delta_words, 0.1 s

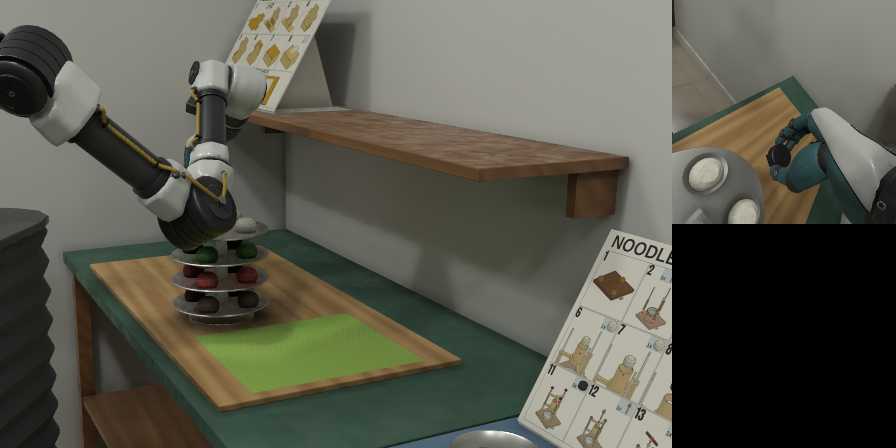R -251 301 1674, 0 100 1, -73 0 68, 26, tips 14 25 124, 24 66 126, 5 66 125, -10 42 56, -22 42 51. Base. Camera 540, 0 22 98, 100 -1 0

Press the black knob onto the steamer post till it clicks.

R right 15 up 23 near 33 ccw 9 close 15t504532488i497481494m500484493r500500500l501500500 B500500500
